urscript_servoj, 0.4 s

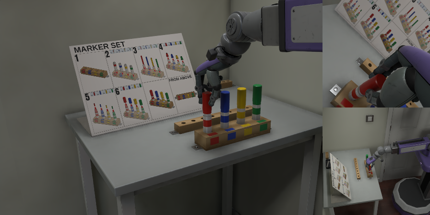R joints -1 84 37 7 -47 -12, 672 47 133, 0 0 -100, 98 18 0, 17, tips 15 31 121, 23 63 123, 7 63 123, -8 29 64, -17 31 57. Torso joints 651. Base. Camera -84 503 425, 87 -37 -33, -40 -91 -5
servoj([-0.0229, 1.4580, 0.037, 0.1279, -0.8180, -0.2139])
rq_move(209)
set_thumb([0.015, 0.031, 0.121])
set_index([0.023, 0.063, 0.123])
set_middle([0.007, 0.063, 0.123])
set_ring([-0.008, 0.029, 0.064])
set_little([-0.017, 0.031, 0.057])
set_torso([0.651])
set_base([0.000, 0.000, 0.0000])

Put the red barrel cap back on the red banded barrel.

servoj([-0.0227, 1.4500, 0.037, 0.1289, -0.8095, -0.2158])
rq_move(251)
set_thumb([0.018, 0.055, 0.111])
set_index([0.021, 0.049, 0.119])
set_middle([0.006, 0.051, 0.117])
set_ring([-0.008, 0.029, 0.063])
